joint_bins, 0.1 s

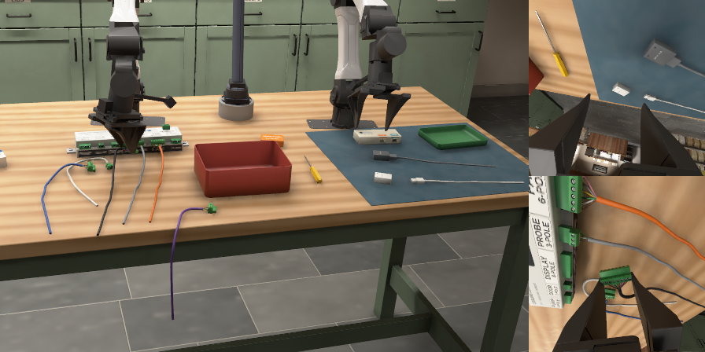R joints 2 6 113 55 100 54, 351 -286 54, 12 -17 -98, 79 61 -1, 40. L joints -5 -20 127 43 84 0, 327 304 107, 51 -6 -86, -3 100 -9, 75. Camera 1971 -198 762, -89 13 -43, 12 99 6

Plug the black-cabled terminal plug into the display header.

125 132 125 129 120 101 101 128 128 128 128 128 128 255
